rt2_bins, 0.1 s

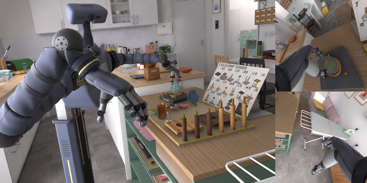R 374 -500 299, 0 0 -100, 100 0 0, 96, tips 15 -12 123, 21 106 124, 4 106 125, -13 107 122, -28 104 102. L 395 673 134, 0 1 -100, -59 -81 -1, 46, tips 15 -16 124, 24 -76 126, 6 -76 125, -10 -42 56, -22 -41 51. Base. Camera 564 -992 496, -27 93 -24, 96 25 -9

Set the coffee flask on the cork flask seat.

0 128 128 128 128 128 128 0 128 128 128 128 128 128 128 128 128 128 128 128 128 128 128 128 128 127 126 127 128 174 128 128 128 128 128 128 128 128 128 128 128 128 128 128 128 128 128 128
